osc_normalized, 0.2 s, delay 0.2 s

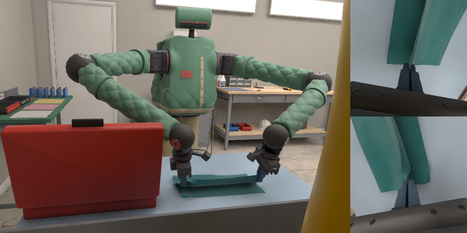R 754 -201 44, -30 15 -94, 94 -10 -31, 3. L 767 108 44, -33 0 -94, -94 1 33, 2. Base. Camera 1623 -450 504, -95 23 -22, 22 97 4

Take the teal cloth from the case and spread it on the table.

[0.042, -0.001, -0.044, -0.006, 0.020, -0.003, 1.00, 0.043, -0.001, -0.048, -0.001, 0.031, 0.000, 1.00, 0.000, 0.000, 0.000]
